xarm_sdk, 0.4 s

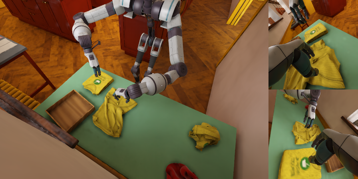R 699 -142 178, 1 0 -100, 64 77 1, 40, tips 21 28 154, 30 88 154, 6 88 154. L 778 150 87, 1 1 -100, 0 100 1, 55, tips 21 -20 153, 30 -96 155, 6 -96 154. Base. Camera 1206 466 974, -51 -26 -82, -48 88 2
right.set_servo_cartesian([698.7, -141.7, 177.9, 179.6, 0.4, 140.1])
right.set_gripper_position(283)
right.move_thumb(21.2, 27.9, 153.5)
right.move_index(29.9, 88.0, 154.3)
right.move_middle(5.7, 88.0, 154.5)
left.set_servo_cartesian([778.5, 149.9, 86.7, 179.6, 0.4, -179.9])
left.set_gripper_position(396)
left.move_thumb(21.4, -19.9, 153.0)
left.move_index(30.0, -95.9, 154.7)
left.move_middle(5.8, -95.6, 154.2)
base.move(0.0, 0.0, 0.0)

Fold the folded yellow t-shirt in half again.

right.set_servo_cartesian([698.7, -141.6, 177.8, 179.6, 0.4, 140.1])
right.move_thumb(21.2, 28.2, 152.7)
right.move_index(29.8, 88.5, 154.7)
right.move_middle(5.8, 88.1, 154.4)
left.set_servo_cartesian([770.2, 135.9, 62.9, 179.6, 0.4, -179.9])
left.set_gripper_position(390)
left.move_thumb(21.8, -20.3, 153.1)
left.move_index(30.0, -94.9, 154.7)
left.move_middle(5.8, -95.7, 154.1)
